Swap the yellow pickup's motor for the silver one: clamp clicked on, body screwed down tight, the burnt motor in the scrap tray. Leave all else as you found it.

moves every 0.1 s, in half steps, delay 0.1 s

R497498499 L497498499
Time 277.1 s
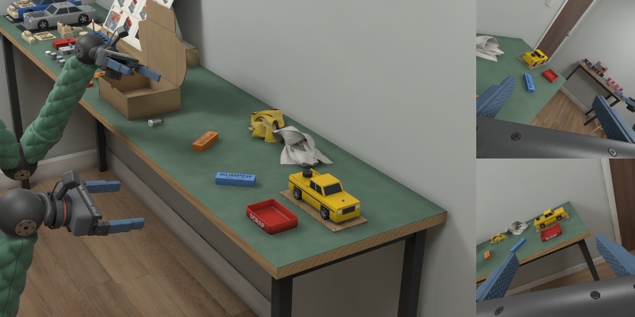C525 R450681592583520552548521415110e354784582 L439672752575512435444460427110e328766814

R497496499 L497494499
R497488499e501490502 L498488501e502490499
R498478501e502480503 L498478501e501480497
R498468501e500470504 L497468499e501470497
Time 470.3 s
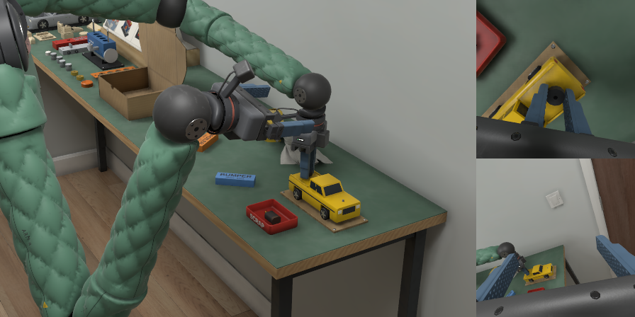C525 R523619563577520561557521421110e429722542 L544714689498600500545500589023e455630773

hold
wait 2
L497496499500500500510
L500500500499496498500
L502502499499484498500
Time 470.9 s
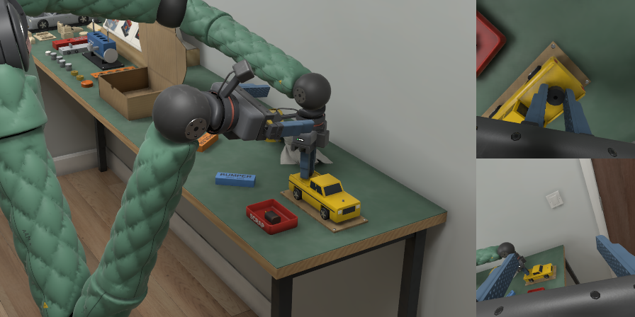C525 R523619563577520561557521421110e429721542 L544714689498600500545500589023e455629773

L500502500501450497500
L498498501502414499500
L497498502500396500500
L498498501500392500500
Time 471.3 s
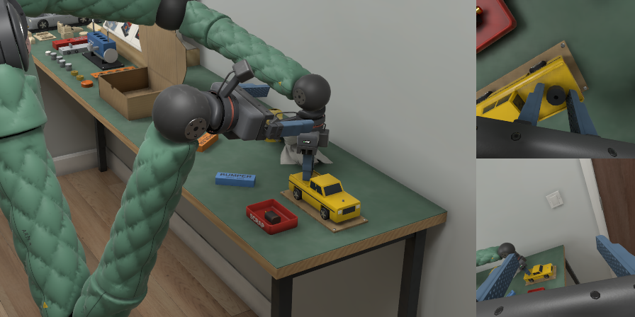C525 R523619563577520561557521421110e429721542 L544715689499600501511499599033e454632773

L498498501500392500500
L498496501499394498500
L497498502502392499500
L497496502502390499500
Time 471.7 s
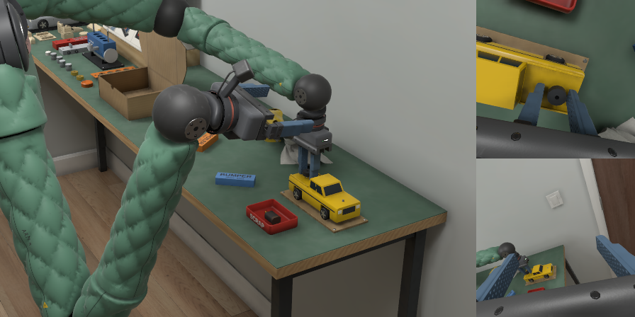C525 R523619563577520561557521421110e429721542 L544715689499600500437500578033e452637773

L497498499500392500500
L498498501499392498500
L498496501502394499500
L497496502500392500500
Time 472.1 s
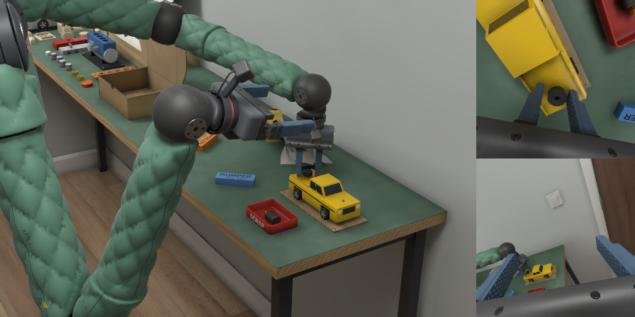C525 R523619563577520561557521421110e429721542 L544715689499600500400499509033e451642772

L498496501500392500500
L496498500502392499500
L497498499502392499500e492540482
L498498501500392500500
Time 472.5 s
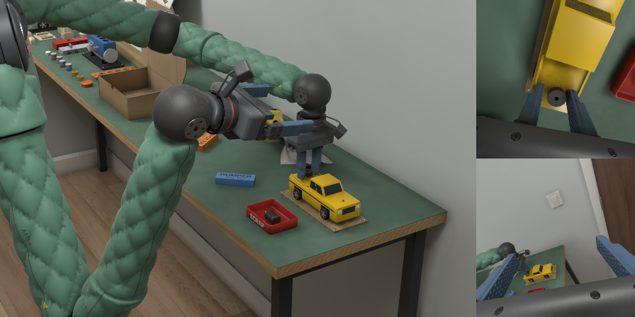C525 R523619563577520561557521421110e429721542 L544715689499600500425499434033e449648771

L497498502500394500500
L497498502502392499500
L497498502502394499500
L498498501502392499500
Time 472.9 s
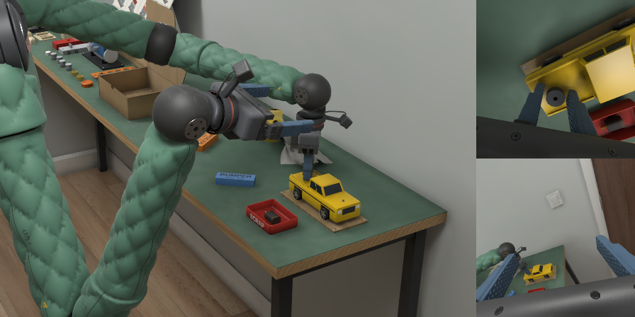C525 R523619563577520561557521421110e429721542 L544715689499600500494500400033e446656768

L498496501502392499500
L497496499500392500500
L497498502500392500500
L498498501502392499500
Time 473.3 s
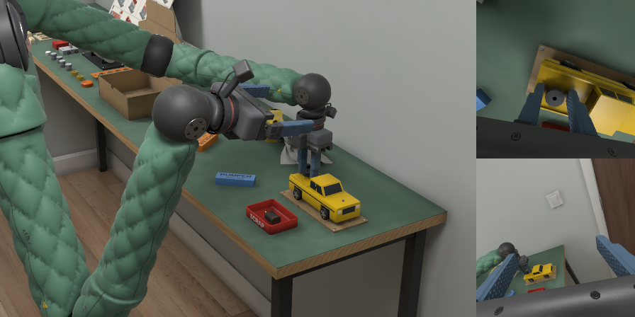C525 R523619563577520561557521421110e429721542 L544715689499600500568501426033e444663765

L497498502502392499500
L498496501502400499500e490544467
L498498501500438500500
L497498499
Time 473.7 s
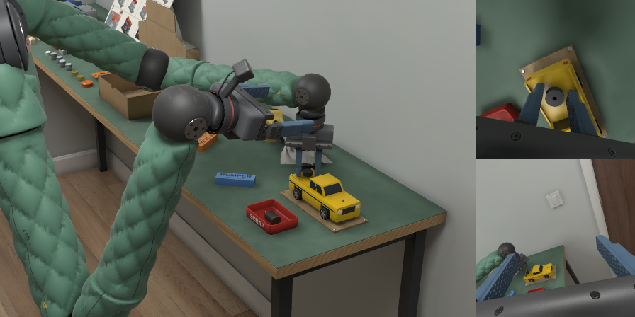C525 R523619563577520561557521421110e429721542 L544715689499600500600501496033e441672760

hold
L497496502500500500479
hold
hold
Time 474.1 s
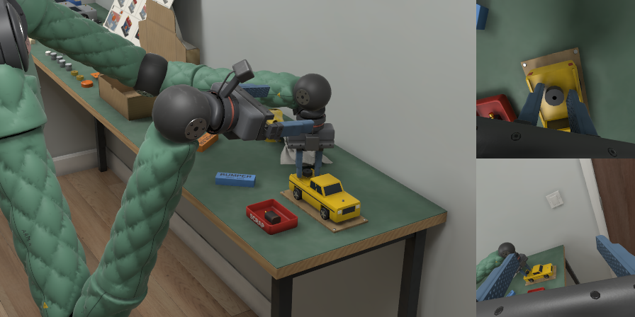C525 R523619563577520561557521421110e429722542 L544715689499600500600501506027e440673759

hold
L501496502501508497500
L501496502499546498500
L500496500499588498500
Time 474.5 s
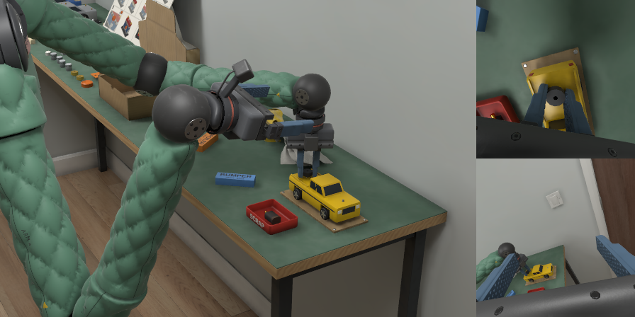C525 R523619563577520561557521421110e429722542 L544715689499600500600501500024e440673759

L500496500499608498500
L500496500499610498500
L500496500499610498500
L500496500499612498500
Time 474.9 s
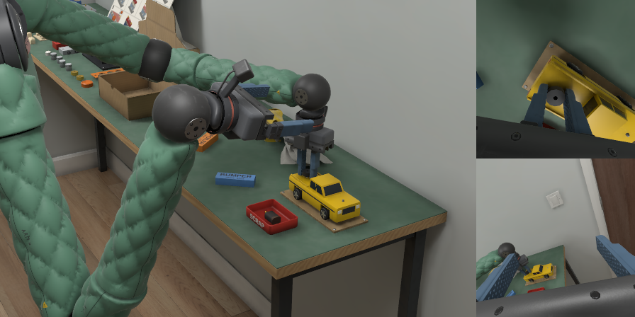C525 R523619563577520561557521421110e429722542 L544715689499600500572501430024e443665764

L500496500499614498500
L500496500499612498500
L500496500497614499500
L500496500498612501500
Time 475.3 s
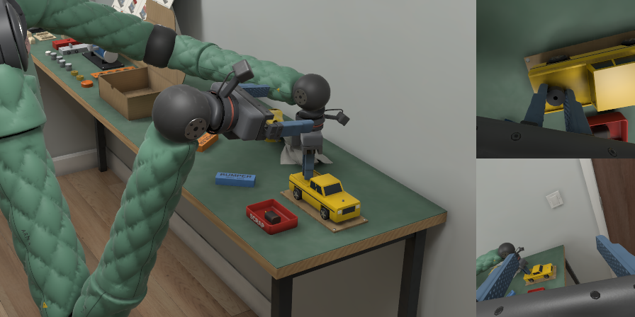C525 R523619563577520561557521421110e429722542 L544715689499600501497501400024e446656768

L500496500500612500500
L500496500497610499500
L500496500497612499500
L499496503498612501500
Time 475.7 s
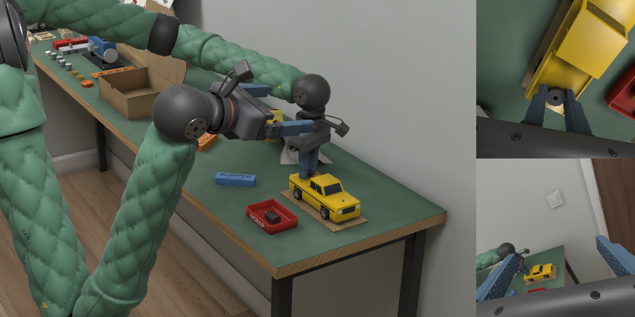C525 R523619563577520561557521421110e429722542 L544715689499600500425500434024e449649771

L501496502500612500500
L500496500500614500500
L500496500498614501500e513480495
L501496502498612501500
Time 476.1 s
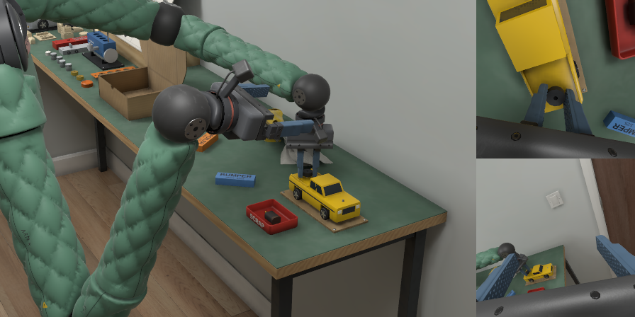C525 R523619563577520561557521421110e429722542 L544715689500600501400500510024e451642772

L501496502500614500500
L501496502500612500500
L501496502500610500500
L501496502499612498500
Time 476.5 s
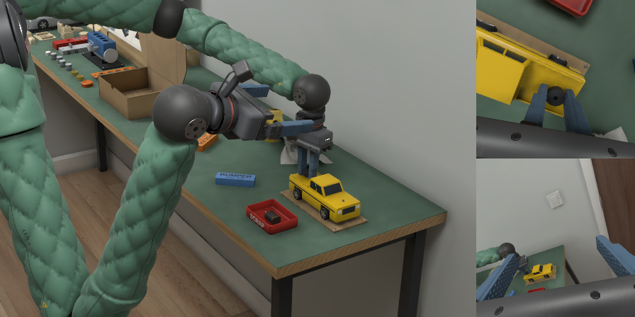C525 R523619563577520561557521421110e429721542 L544715689499600500440499580023e452637773

L501496502499612498500
L501496502499614498500
L500496500499612498500
L500496500500604500500
